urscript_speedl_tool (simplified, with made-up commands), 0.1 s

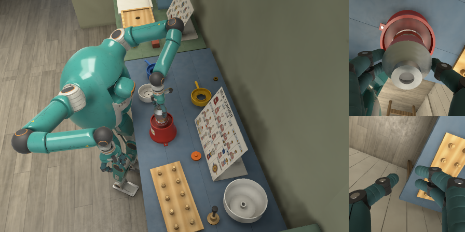R -302 1148 651, 0 100 1, 80 0 60, 24, tips 0 -21 145, 12 20 146, -12 20 146. L -126 1265 1064, 0 100 0, 45 0 -89, 65, tips 0 42 145, 12 -39 147, -12 -40 146. Base. Camera 1470, -3 78 63, 100 4 0

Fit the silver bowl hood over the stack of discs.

right: speedl(in_tool([0.000, 0.000, 0.000, 0.00, 0.00, 0.00]), a=5)
right: rq_move(206)
right: set_thumb([0.000, 0.000, 0.000])
right: set_index([0.000, 0.000, 0.000])
right: set_middle([0.000, 0.000, 0.000])
left: speedl(in_tool([0.004, 0.002, 0.068, 0.00, 0.00, 0.00]), a=5)
left: rq_move(154)
left: set_thumb([0.000, 0.000, 0.000])
left: set_index([0.000, 0.000, 0.000])
left: set_middle([0.000, 0.000, 0.000])
set_base([0.000, 0.000, 0.00])
